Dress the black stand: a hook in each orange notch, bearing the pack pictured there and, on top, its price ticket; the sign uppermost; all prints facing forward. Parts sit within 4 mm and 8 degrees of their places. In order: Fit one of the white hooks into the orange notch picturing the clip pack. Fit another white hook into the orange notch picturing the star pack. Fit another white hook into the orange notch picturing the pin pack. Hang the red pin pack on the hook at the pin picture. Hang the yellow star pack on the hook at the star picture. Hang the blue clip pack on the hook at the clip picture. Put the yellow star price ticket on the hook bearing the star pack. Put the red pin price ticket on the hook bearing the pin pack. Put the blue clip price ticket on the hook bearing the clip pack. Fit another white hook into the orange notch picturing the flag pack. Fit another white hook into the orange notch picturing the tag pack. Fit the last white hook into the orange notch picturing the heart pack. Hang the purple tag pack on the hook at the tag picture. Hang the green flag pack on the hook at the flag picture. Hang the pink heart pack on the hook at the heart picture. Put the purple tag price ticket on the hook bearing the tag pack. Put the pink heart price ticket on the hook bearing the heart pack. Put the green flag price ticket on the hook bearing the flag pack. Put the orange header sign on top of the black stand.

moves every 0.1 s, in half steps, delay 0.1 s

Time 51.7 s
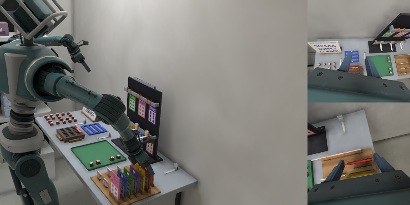C520 R506700554540587529558501418087e472600483 L409623696554582518534499406040e306589690

hold
R500498500500500500483
hold
hold
hold
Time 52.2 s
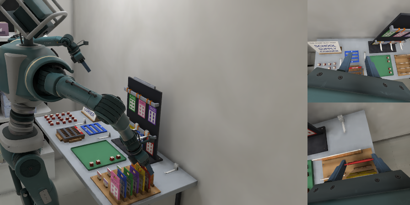C520 R506700554540587529558501419074e471600483 L409623696554582518534499406040e306589690

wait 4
R500490500
R500476500
R500460500
R498448504
